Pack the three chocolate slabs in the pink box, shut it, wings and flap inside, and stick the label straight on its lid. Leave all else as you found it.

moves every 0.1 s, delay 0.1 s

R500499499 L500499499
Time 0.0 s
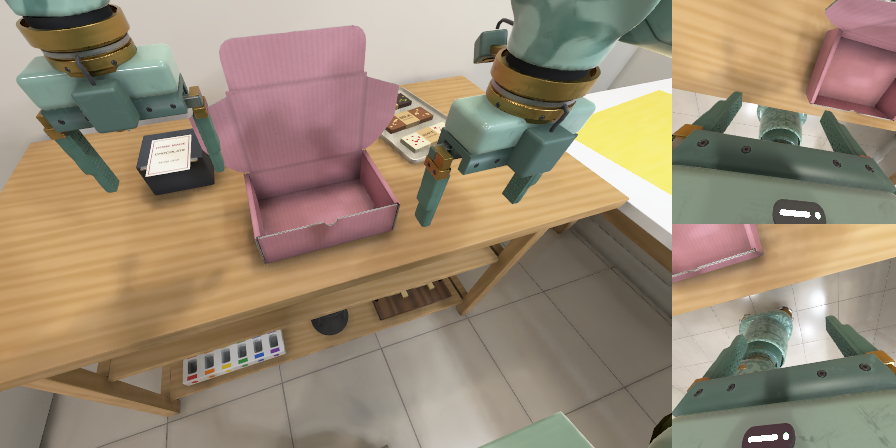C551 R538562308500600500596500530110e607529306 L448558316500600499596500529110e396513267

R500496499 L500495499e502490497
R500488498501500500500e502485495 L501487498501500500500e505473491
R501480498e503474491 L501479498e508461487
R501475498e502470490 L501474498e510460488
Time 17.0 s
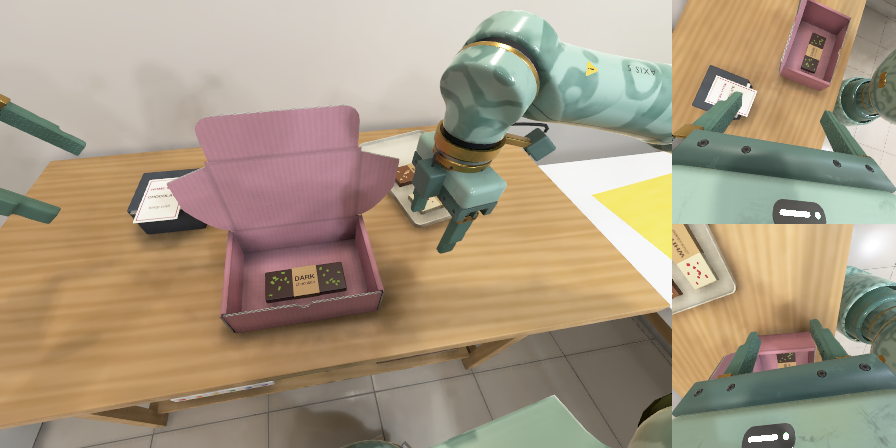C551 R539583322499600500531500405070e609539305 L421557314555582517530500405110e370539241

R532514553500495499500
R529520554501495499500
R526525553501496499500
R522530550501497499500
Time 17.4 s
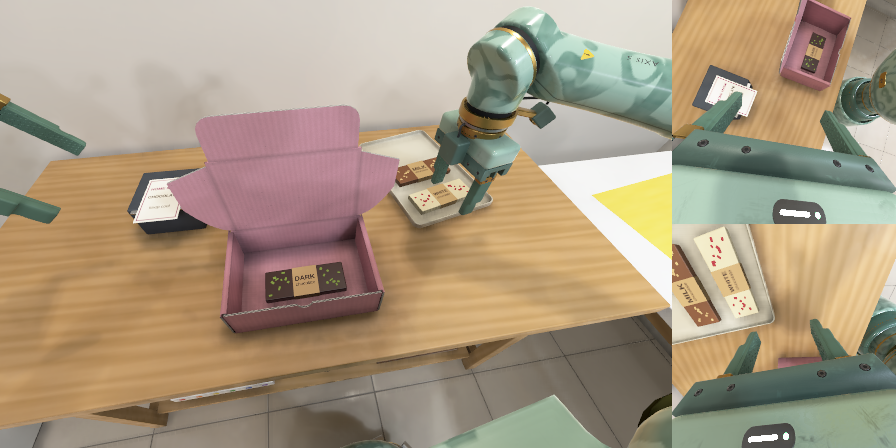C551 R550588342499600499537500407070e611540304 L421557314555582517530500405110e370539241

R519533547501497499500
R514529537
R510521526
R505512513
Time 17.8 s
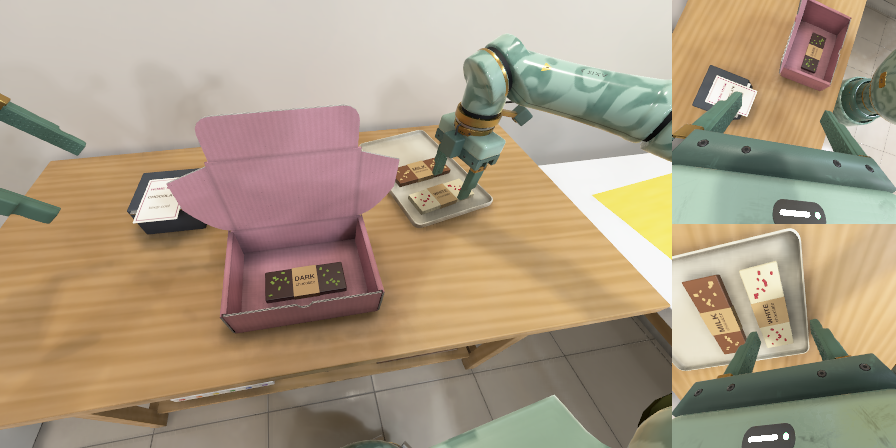C551 R558601362500600499540500409070e605544308 L421557314555582517530500405110e370539240

hold
hold
R501500500
hold
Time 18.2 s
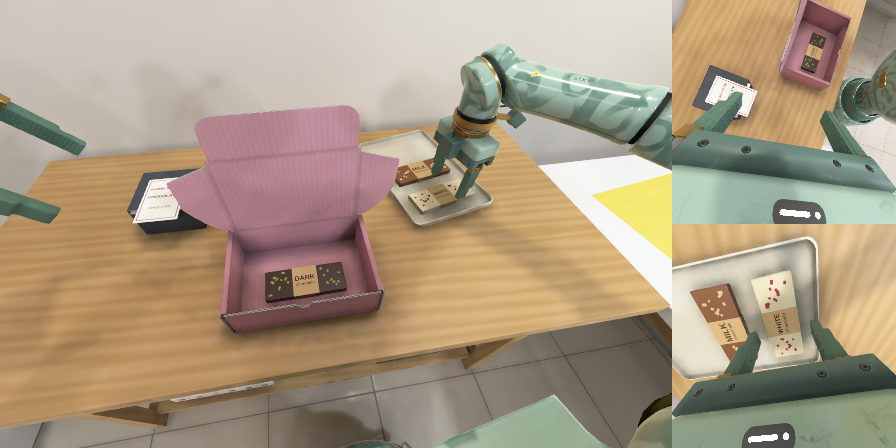C551 R559603364500600500541500409070e605545309 L421557314555582517530500405110e370539241

hold
hold
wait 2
R500507500
R500515500500501500500
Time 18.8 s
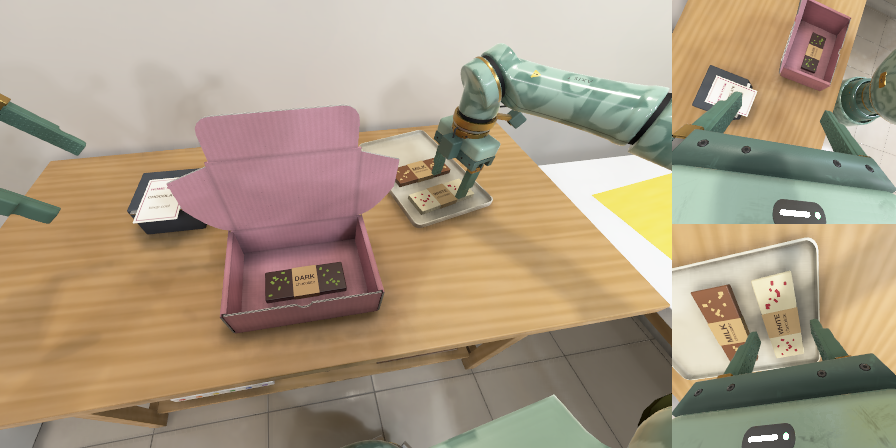C551 R559604364500600500540500409070e605545309 L421557314555582517530500405110e370539241

R500518500500502500500
R500516500
R500514500
R500512500
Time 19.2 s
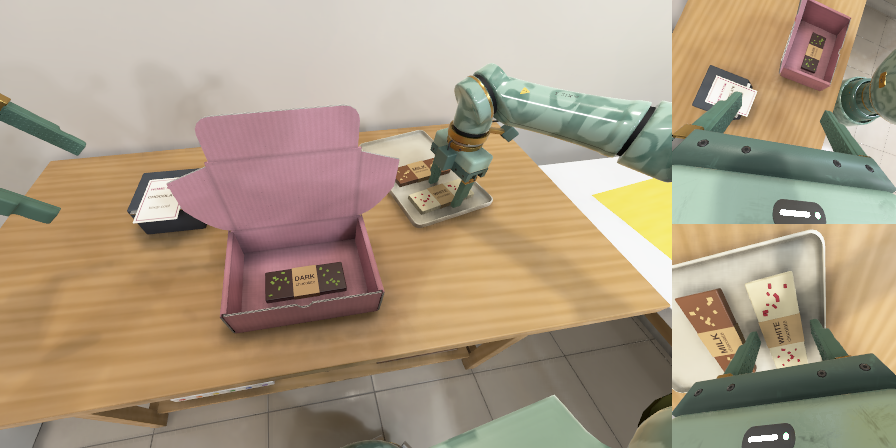C551 R559611365500600500539500408070e604548309 L421557314555582517530500405110e370539241

R500507499
hold
hold
hold
hold
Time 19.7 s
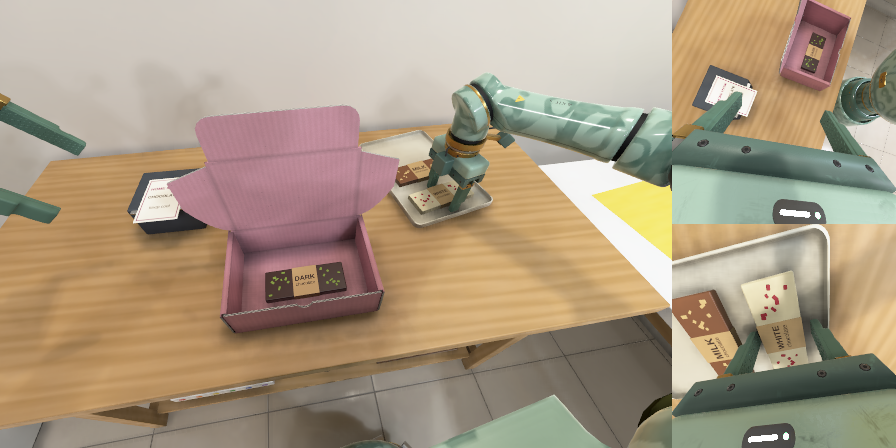C551 R559613365500600500539500408070e604549309 L421557314555582517530500405110e370539241

R501500500500500500480
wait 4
R500499499500500500494
hold
hold
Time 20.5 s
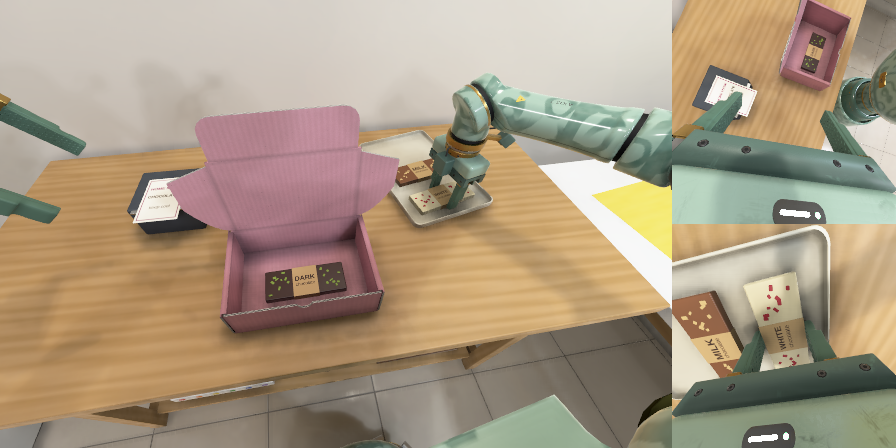C551 R559613365500600500539500408054e604549309 L421557314555582517530500405110e370539241

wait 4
R499498500
hold
R500499499
hold
R501491500
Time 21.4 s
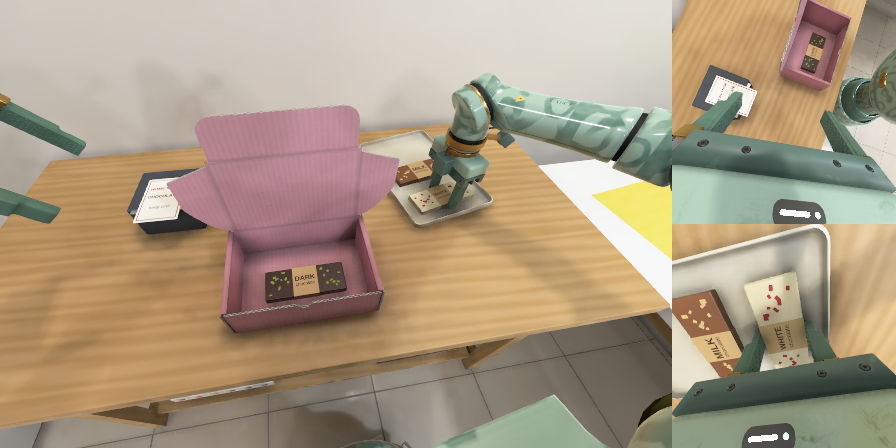C551 R559613365500600500539500408054e604549309 L421557314555582517530500405110e370539241

R500477500
R499465495
R499458488500501500500
R498461474500502500500
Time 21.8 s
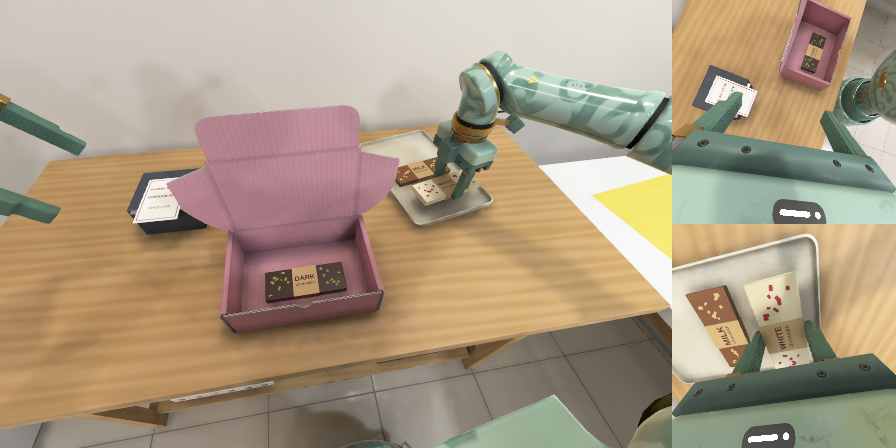C551 R559600362500600501538501408054e606544308 L421557314555582517530500405110e370539241

R497471456499503500500
R495480443499504500500
R492485439499504500500
R483488441499504500500
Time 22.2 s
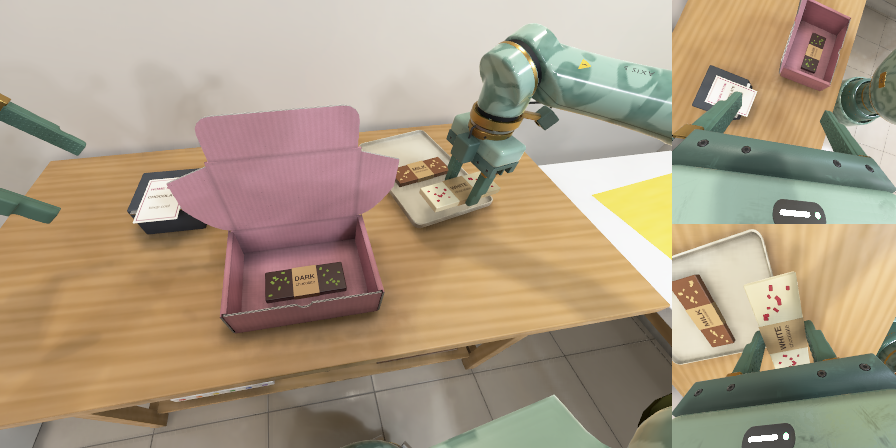C551 R556591341500600501534501406054e615540300 L421557314555582517530500405110e370539241

R471490446499504500500
R458492454499504500500
R449495464499505501500
R442497472499505501500
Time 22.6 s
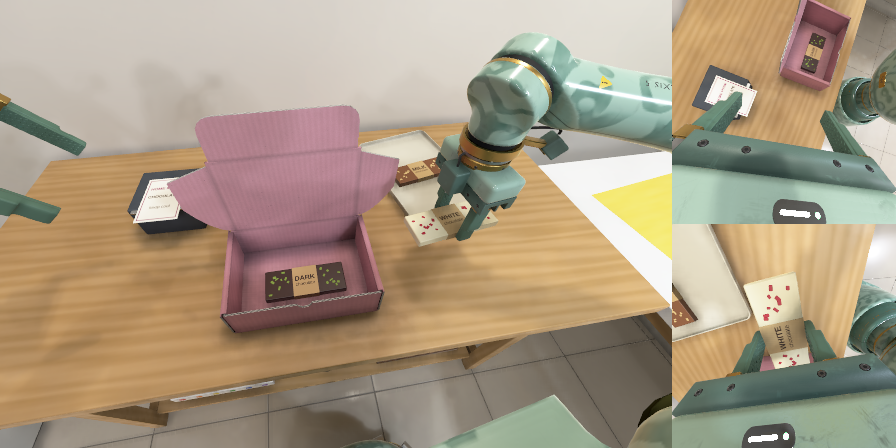C551 R540588322500600500528500404054e610541305 L421557314555582517530500405110e370539241

R439498478500504501500
R436498483500504501500
R436499486500504501500
R436499488500503501500
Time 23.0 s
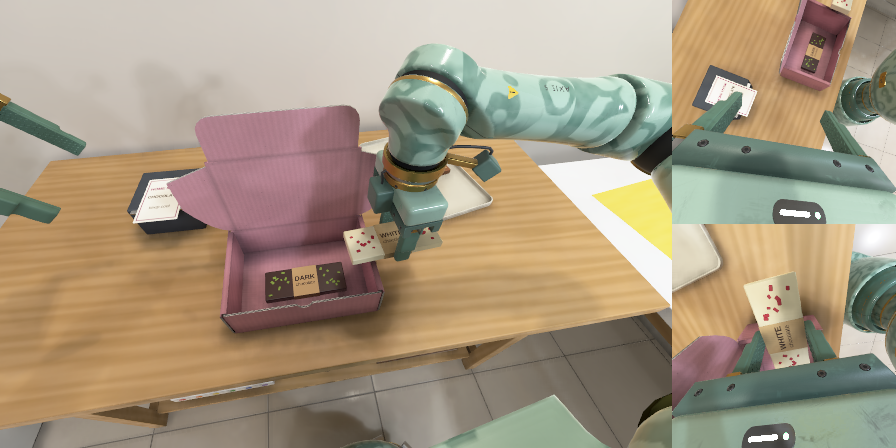C551 R518587315501600500522500403054e592543317 L421557314555582517530500405110e370539241

R436499489500503501500
R442500490500503501500
R451500490500503501500
R467499493500502501500
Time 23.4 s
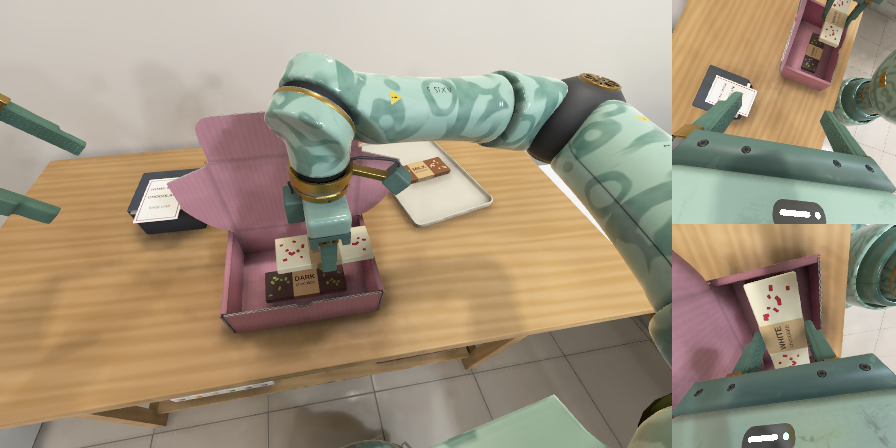C551 R491587311501600500518500402054e560544325 L421557314555582517530500405110e370539241

R484499497
hold
hold
hold
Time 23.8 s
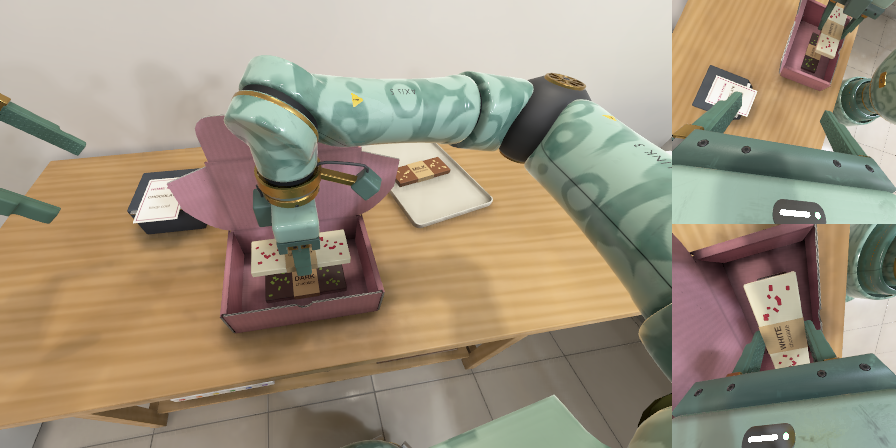C551 R487587310500600500517500401054e556544325 L421557314555582517530500405110e370539241

R499510503e500510499
R499522506
R499531505
R499535502
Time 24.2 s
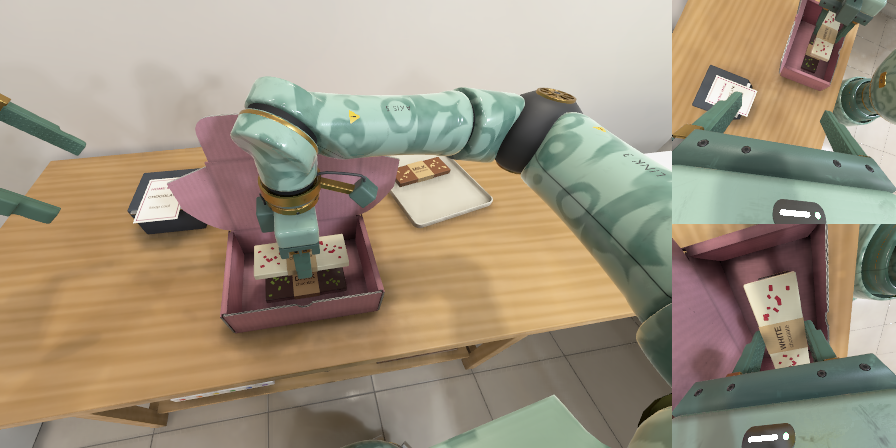C551 R486594312500600500517500401054e556548324 L421557314555582517530500405110e370539241

R500533500
R500529499
R500520499
R500514499
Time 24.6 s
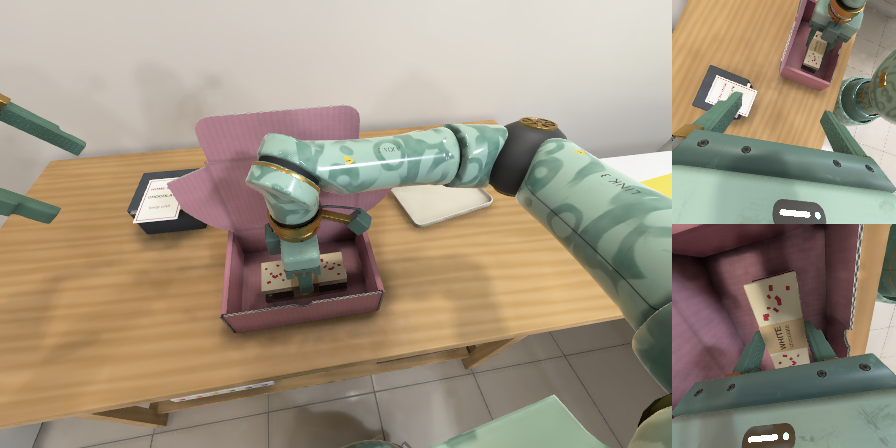C551 R486608312500600500517500401054e557557323 L421557314555582517530500405110e370539241

R501506499
hold
hold
R500499500
R500499500500500500516
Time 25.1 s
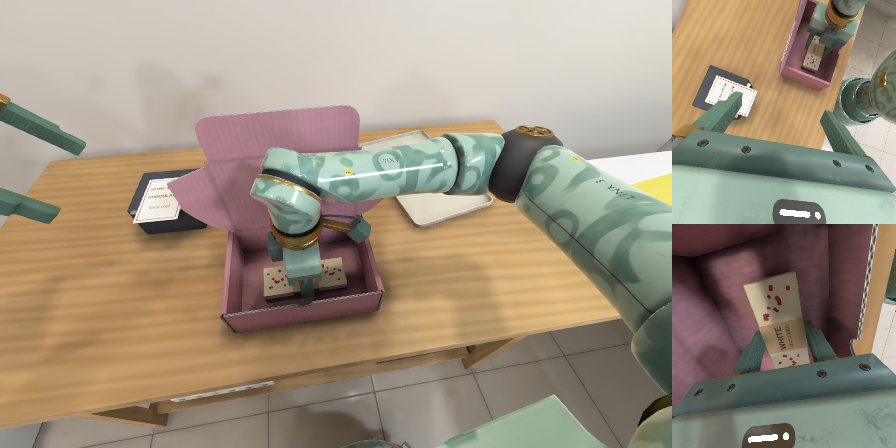C551 R486610312500600500517500401054e557558322 L421557314555582517530500405110e370539241

hold
hold
hold
R500497499
R500486500
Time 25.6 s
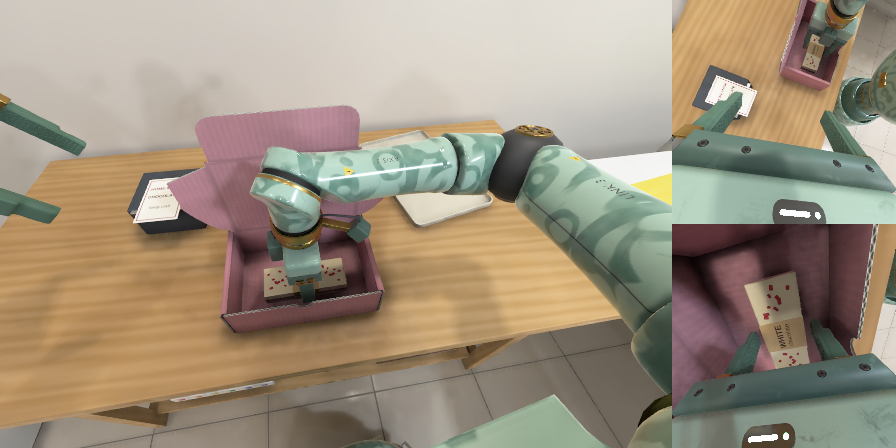C551 R486610312500600500517500401070e557558322 L421557314555582517530500405110e370539241

R501472500
R507459499e505479504
R516454497
R533461495
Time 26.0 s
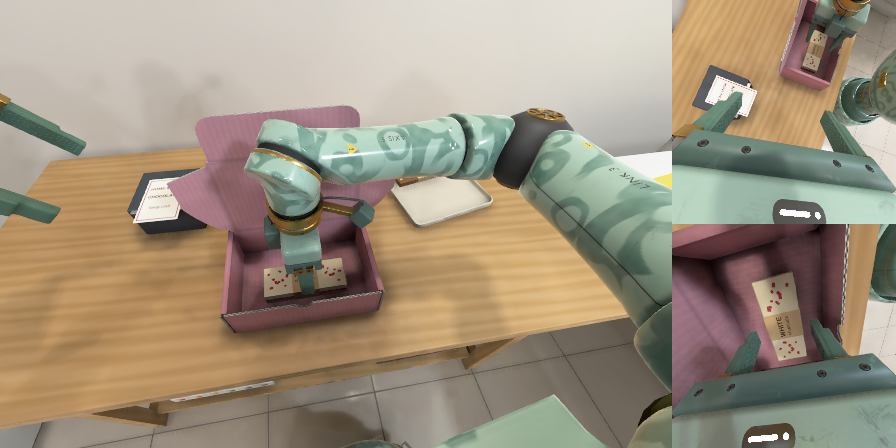C551 R487600312500600500517500401070e558552324 L421557314555582517530500405110e370539241

R549472494
R559481497
R563486500
R562490506
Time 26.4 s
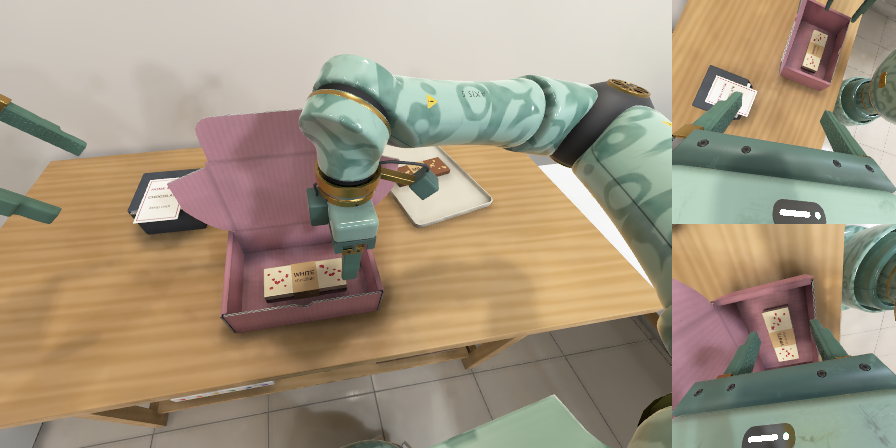C551 R508586310499600500517501401070e582543321 L421558314555582517530500405110e370539241

R561492513500498499500
R556494524500496499500
R552496534500495499500
R544499543499494499500
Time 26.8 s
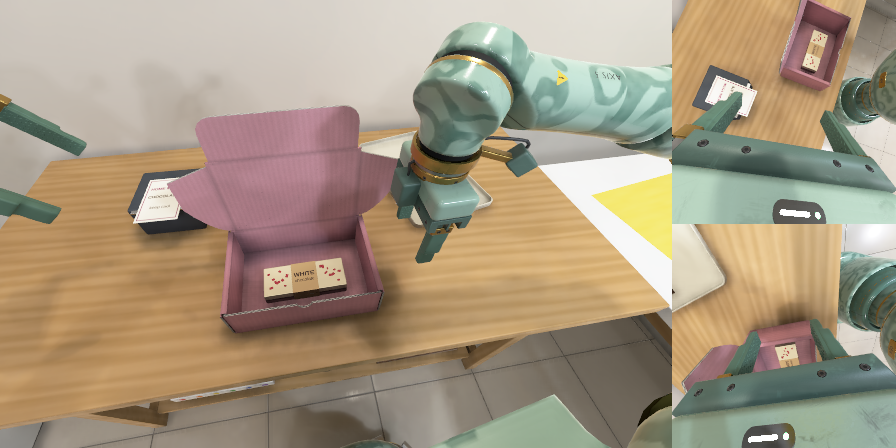C551 R533583318499600500521501402070e606539308 L421557314555582517530500405110e370539241

R535501550500493499500
R526506556500492499500
R519510558500493499500
R511515559501494499500
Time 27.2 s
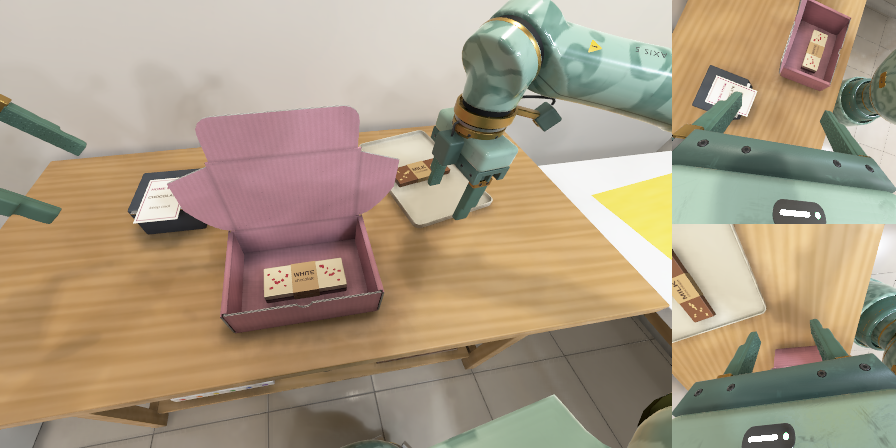C551 R546584339499600499531499405070e608538306 L421557314555582517530500405110e370539241

R505519559501496499500
R502523559501497499500
R502526557
R504528556
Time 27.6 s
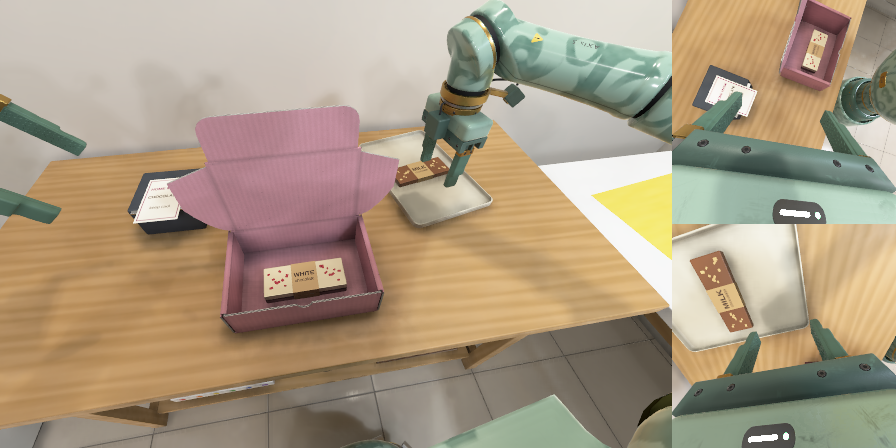C551 R548590361500600499536499407070e600539312 L421557314555582517530500405110e370539241

R507528551
R508523541
R507517529
R505509516
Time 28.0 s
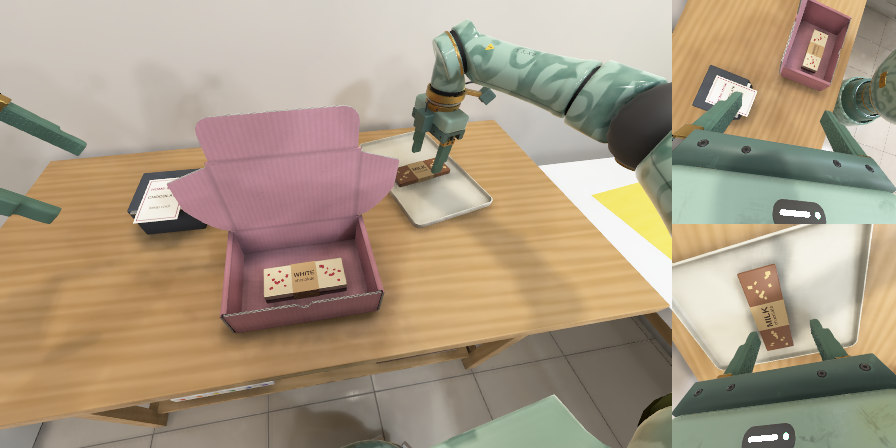C551 R551601383500600499536499407070e583544320 L421558314555582517530500405110e370539240

hold
hold
hold
hold
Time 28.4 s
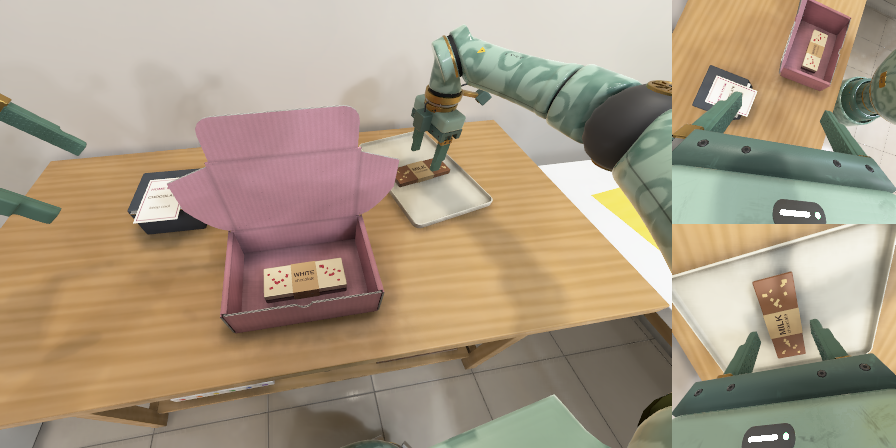C551 R551603386500600500536500407070e582544321 L421557314555582517530500405110e370539241

hold
R500501499
hold
hold
hold
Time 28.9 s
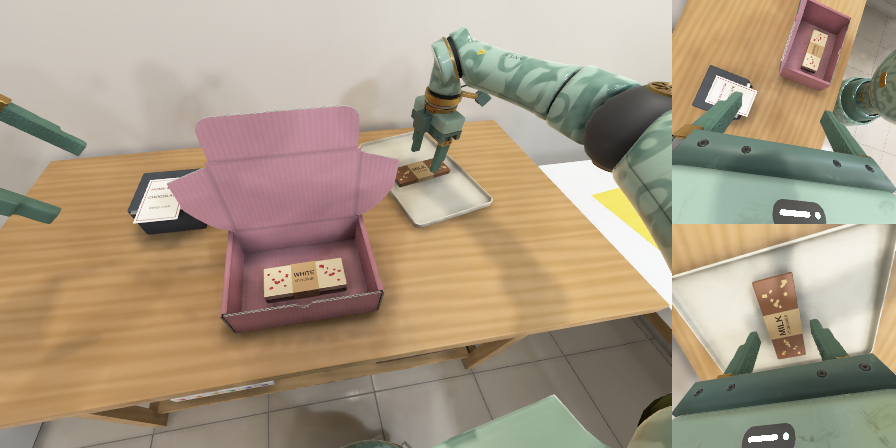C551 R551603386500600500536500407070e582545321 L421558314555582517530500405110e370539241

R501507499
R500514499
R500517499
R500516500
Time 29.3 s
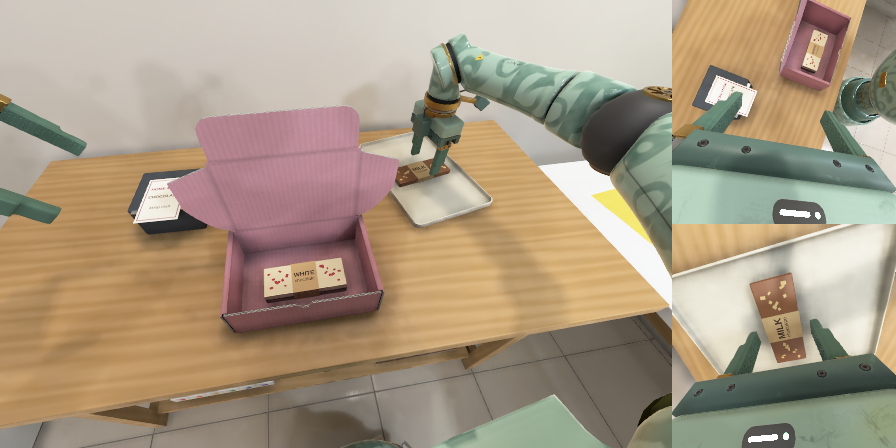C551 R551607386500600500536500407070e582547321 L421557314555582517530500405110e370539241

R500515499
R500512499500501500500
R500507499
R500502500500500500500
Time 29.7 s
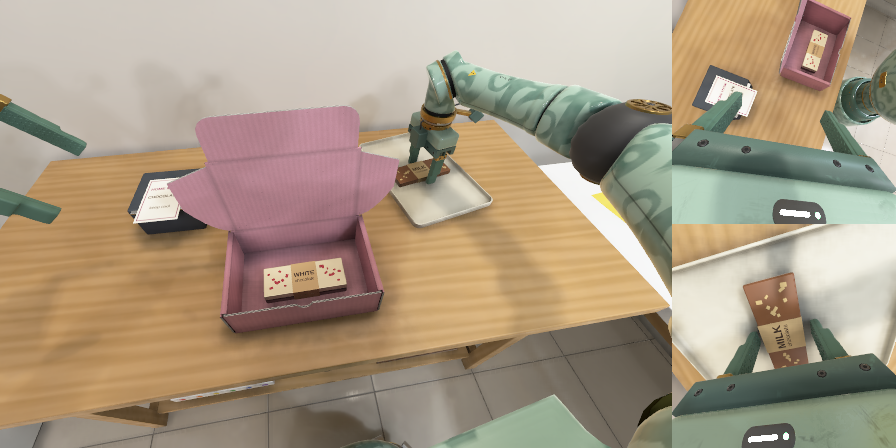C551 R551613386500600500535500407070e581549321 L421557314555582517530500405110e370539241

hold
hold
R500499499500500500480
hold
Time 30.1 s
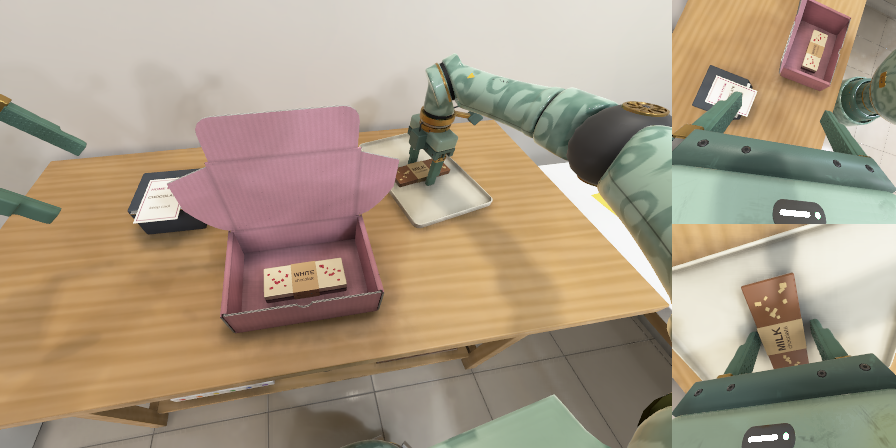C551 R551613386500600500536500407056e581550321 L421558314555582517530500405110e370539241

hold
R501500500
hold
R501500500500500500494
hold
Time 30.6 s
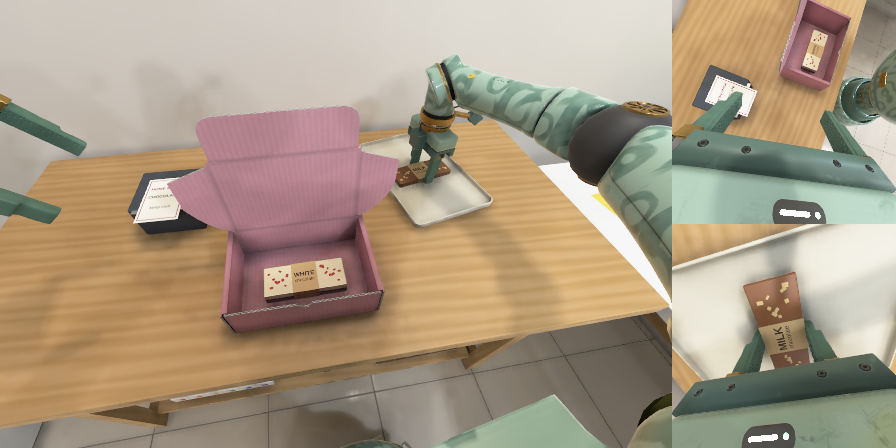C551 R551613386500600500536500407054e581550321 L421557314555582517530500405110e370539241

hold
R500485499
R500470495e509489499
R499459481500501500500
R498457465
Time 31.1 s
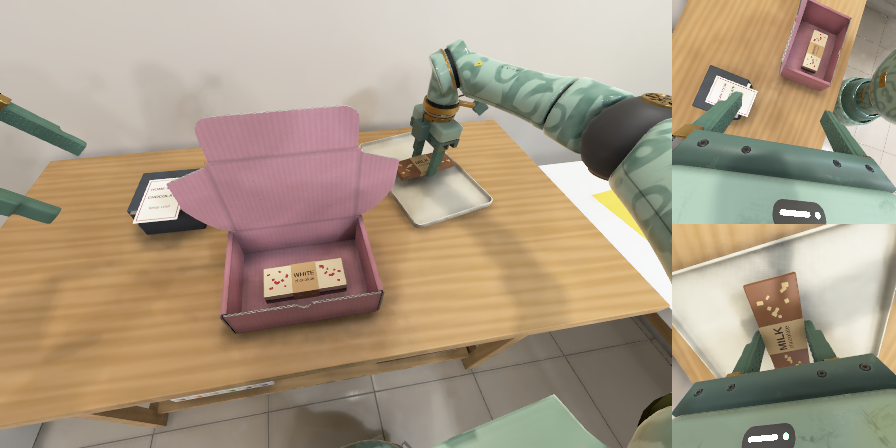C551 R551603383500600500535500406054e586546319 L421558314555582517530500405110e370539240

R498462452500502500500
R497471443499503500500
R497479438499503501500
R498483436499503501500
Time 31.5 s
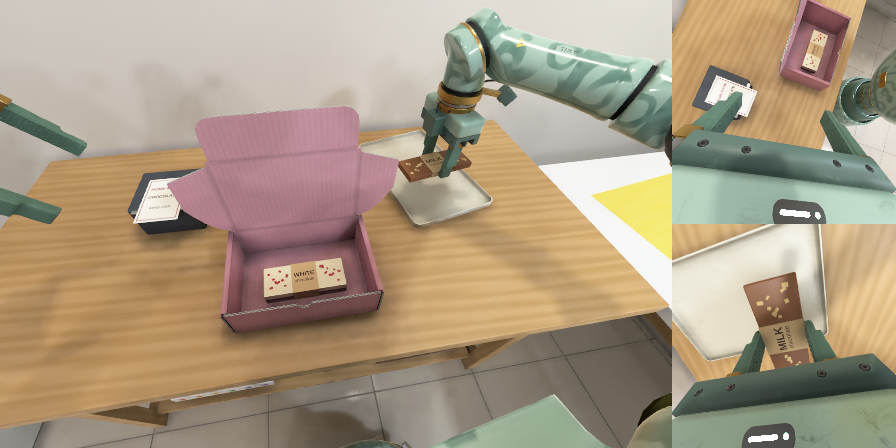C551 R550592364500600501532501405054e599541313 L421558314555582517530500405110e370539241

R498487436498504500500
R495490436498504500500
R487492437499504500500
R477492441499504500500
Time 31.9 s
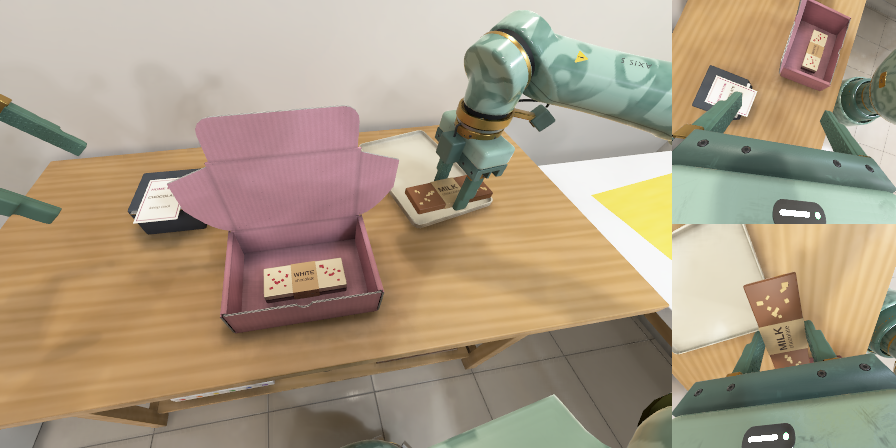C551 R547587334500600501526501404054e612540303 L421558314555582517530500405110e370539241

R464490451499504501500
R452489461499504501500
R443492472499503500500
R439496479499503500500
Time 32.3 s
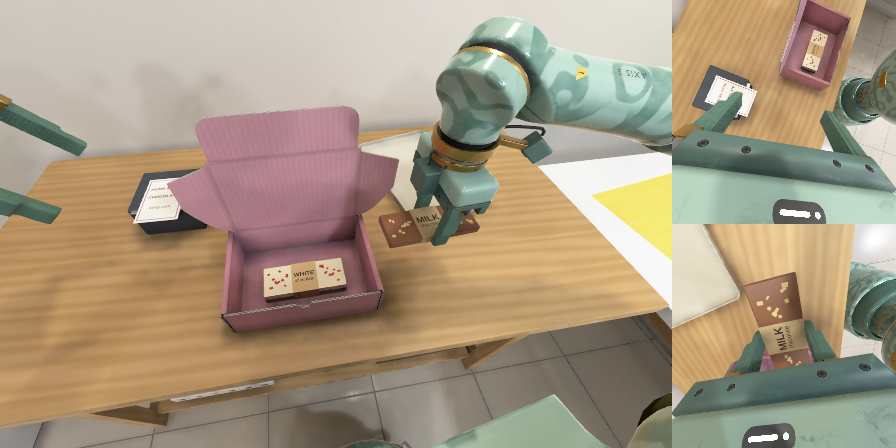C551 R529583317501600501521501402054e599540313 L421558314555582517530500405110e370539241

R436500483499503501500
R437504487
R438508489500502501500
R441510491
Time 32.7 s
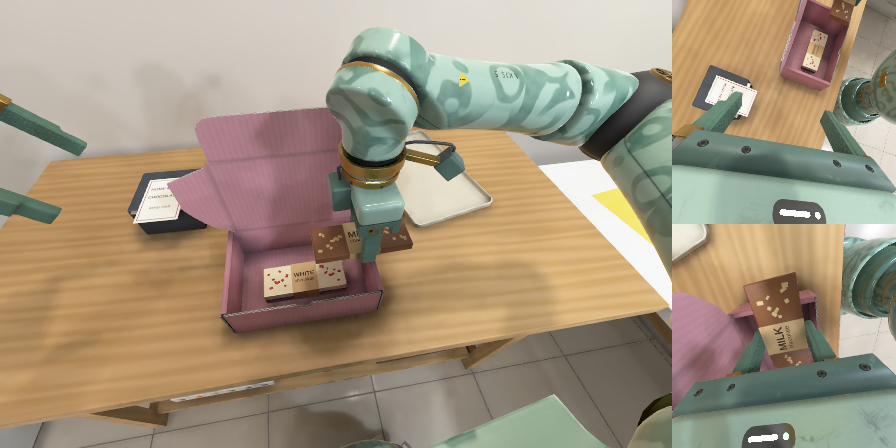C551 R502585312501600500517500401054e572542324 L421558314555582517530500405110e370539241

R451509493
R464507495e465510501
R481504497e482508500
R493501498
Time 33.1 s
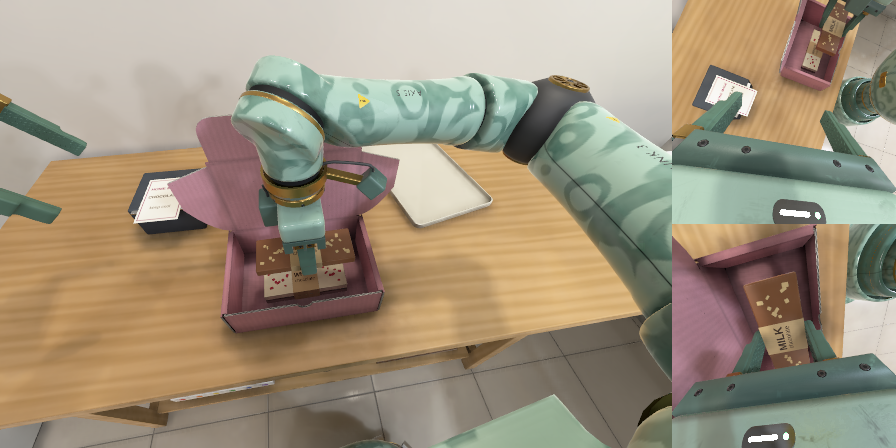C551 R487588310501600500517500401054e556545325 L421558314555582517530500405110e370539241

hold
hold
R500509503
R500519506
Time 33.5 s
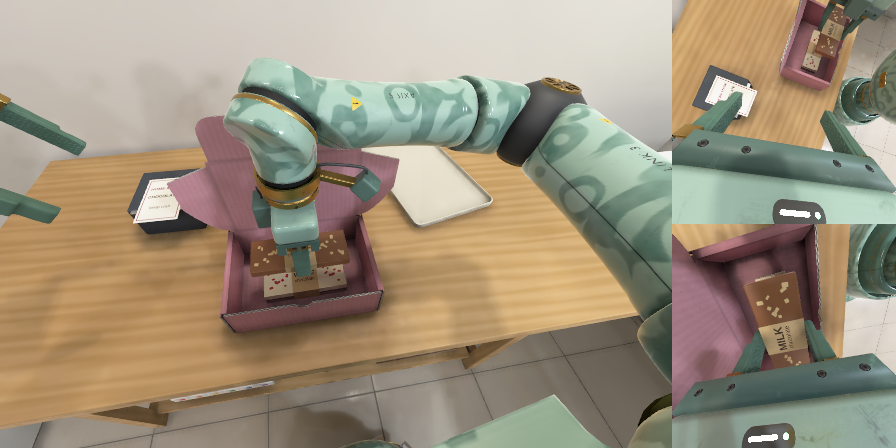C551 R486589311500600500517500401054e556546325 L421557314555582517530500405110e370539241

R499527505
R499530502
R500528500500500501500
R501524500
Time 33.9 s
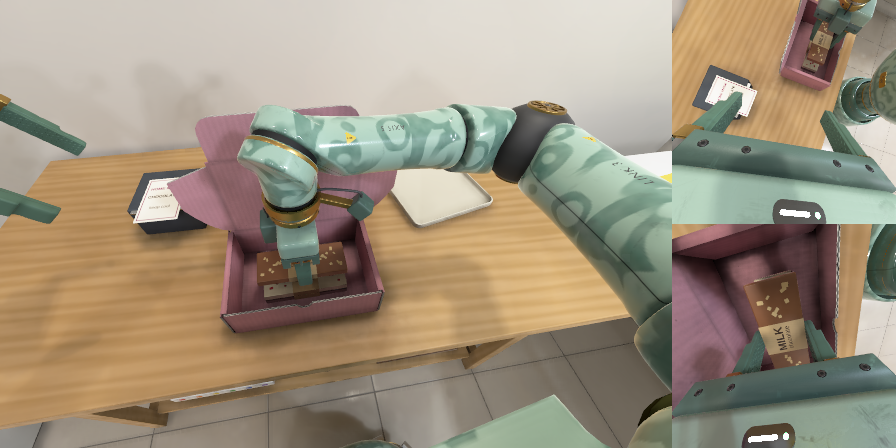C551 R486601312500600500517500401054e557553324 L421557314555582517530500405110e370539241

R501517499
R500511499
hold
R500501500
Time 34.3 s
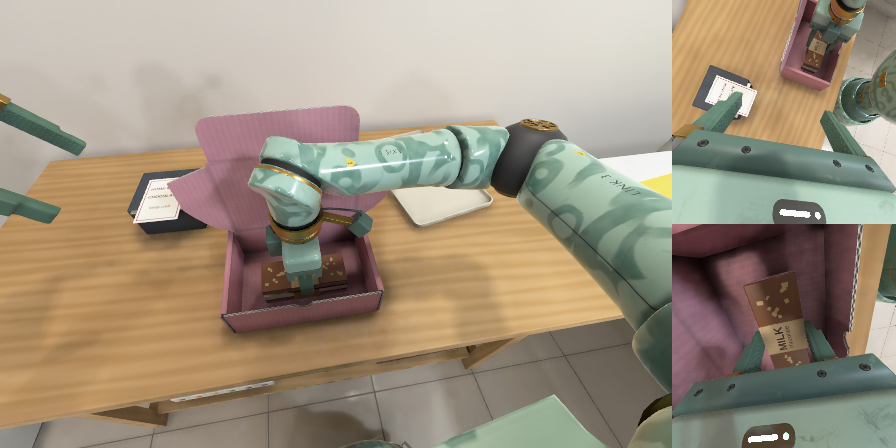C551 R486607312500600500517500401054e557556323 L421557314555582517530500405110e370539241

hold
hold
R500499499500500500514
hold
hold
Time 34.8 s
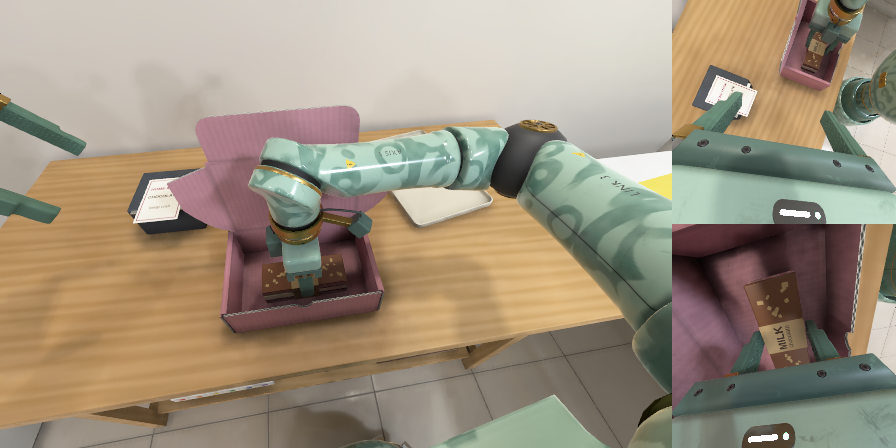C551 R486607312500600500517500401068e557556323 L421557314555582517530500405110e370539241

hold
R501498500
R501487500
R501473500
R502462499
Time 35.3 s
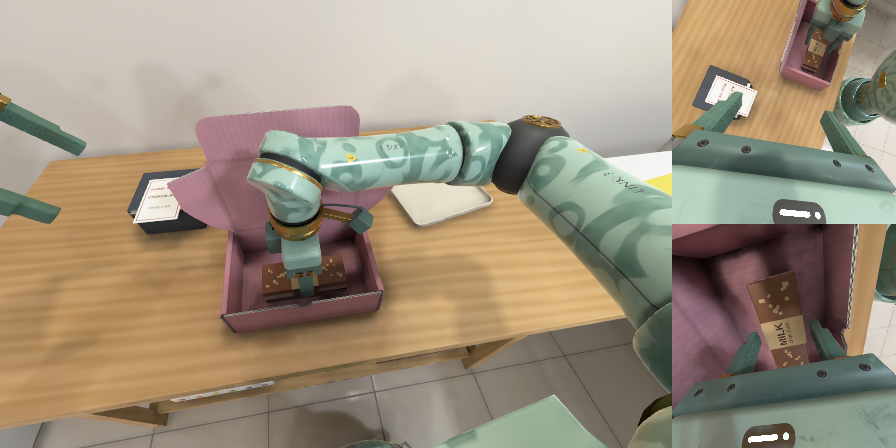C551 R486602312500600500517500401068e557553324 L421557314555582517530500405110e370539241

R507458499e503477503
R523463496e518481502
R539472493e533486499
R549481491
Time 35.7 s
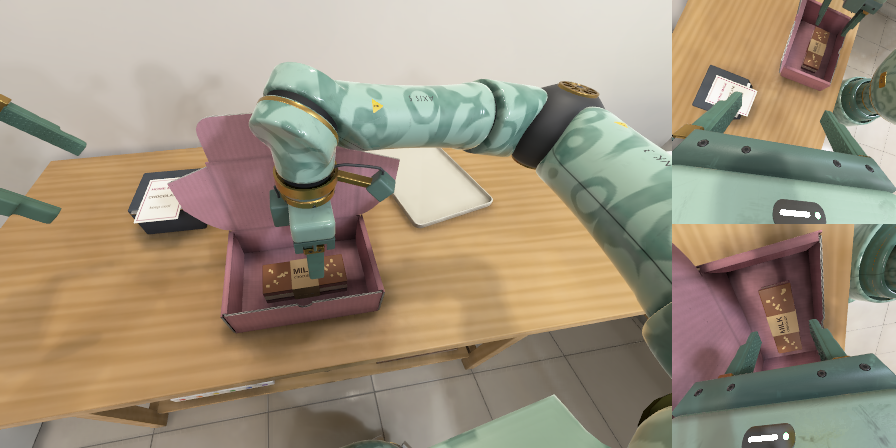C551 R495587311499600500517500401068e565545324 L421557314555582517530500405110e370539241

R552487490
R544493491
R533495494
R519497496
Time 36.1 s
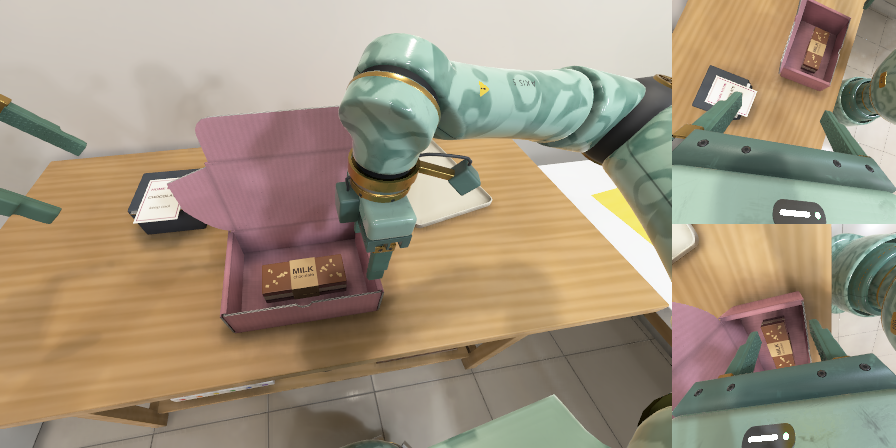C551 R513583307499600500517501401068e583543321 L421558314555582517530500405110e370539241

hold
hold
R500500500500500499500
hold
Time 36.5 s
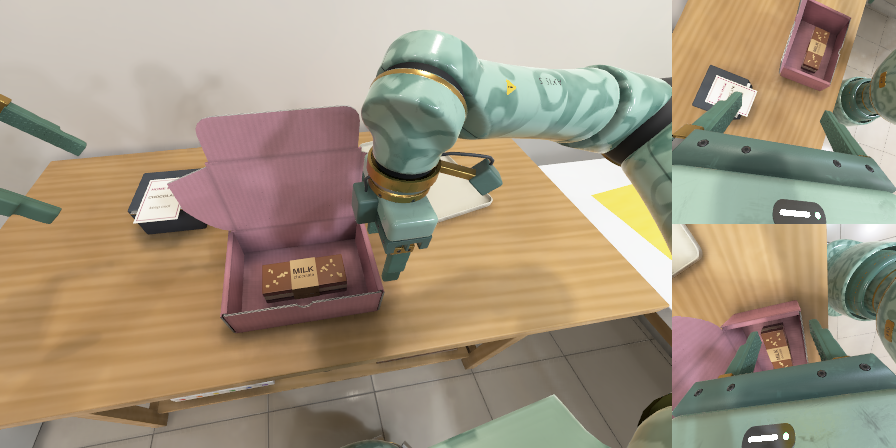C551 R515582307500600500517500401068e584542320 L421558314555582517530500405110e370539241

B499500499
B492502496
B478505489
B463508481
